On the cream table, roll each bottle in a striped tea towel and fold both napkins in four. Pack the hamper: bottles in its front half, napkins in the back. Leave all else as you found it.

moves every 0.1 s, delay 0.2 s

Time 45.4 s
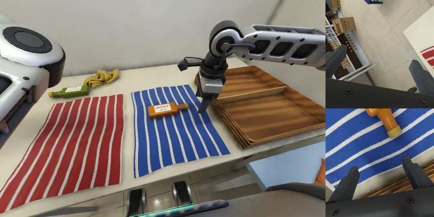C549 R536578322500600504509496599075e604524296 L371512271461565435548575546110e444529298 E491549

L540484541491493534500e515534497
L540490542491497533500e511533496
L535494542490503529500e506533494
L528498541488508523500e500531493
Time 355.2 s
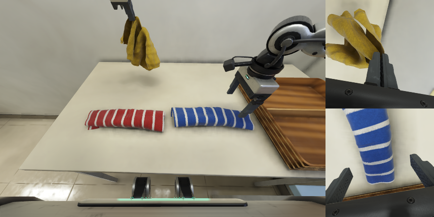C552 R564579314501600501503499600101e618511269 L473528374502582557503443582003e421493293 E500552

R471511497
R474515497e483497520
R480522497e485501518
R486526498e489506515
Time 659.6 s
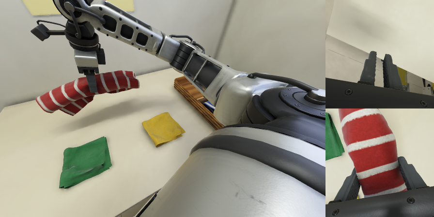C546 R442556332470595506461482590062e524536341 L394572228500600499575500566014e393525157 E457546

R531499501499500499500e527501503
R531498501498499499500e527502502 Le500500500
R531499500
R531499500499500499500
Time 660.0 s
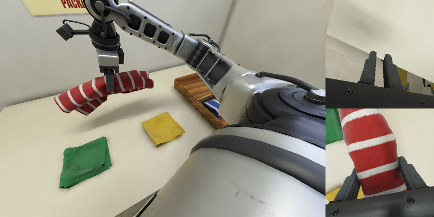C546 R456557333471596504461484590062e537537343 L394573228500600499575500566014e393526157 E457546

R531498500499500499500
R531499501499500499500
R531499501499500499500
R531499501499499499500
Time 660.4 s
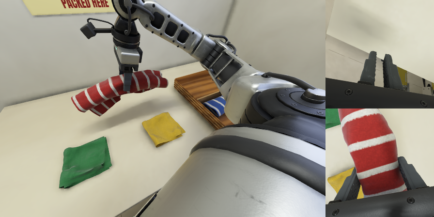C546 R470556333472596502460486591062e550537342 L394572228500600499575500566014e393525157 E457546

R531499501499499499500
R531499500499500499500
R531498500499500499500
R531498501499500499500
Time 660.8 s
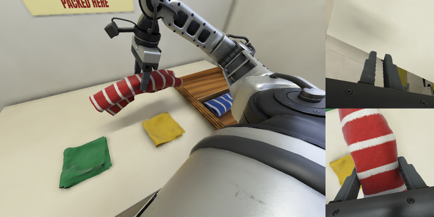C546 R484555333473596501459488590062e564536339 L394572228500600499575500566014e393525157 E457546

R531499501498500499500
R531499500
R531499500
R532499500499499499500
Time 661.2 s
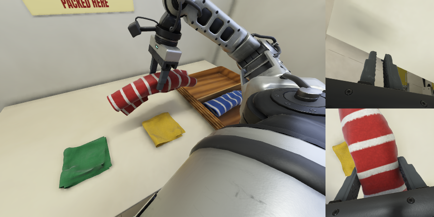C546 R498555333474596499459490591062e578534332 L394572228500600499575500566014e393525157 E457546

R532498501
R531499501499500499500
R531499500498500499500
R531499500
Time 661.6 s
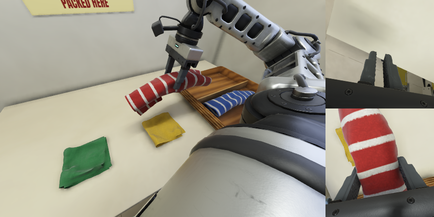C546 R512555333474597498458491590062e592529321 L394572228500600499575500566014e393525157 E457546

R531499501
R531499501499500499500
R531499500
R531499500499500499500
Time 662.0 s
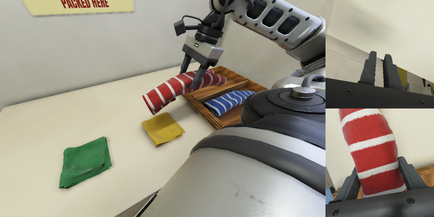C546 R525555334475597496458493590062e603524307 L394572228500600499575500566014e393525157 E457546

R531499500
R531499500499499499500
R531499500
R532500500
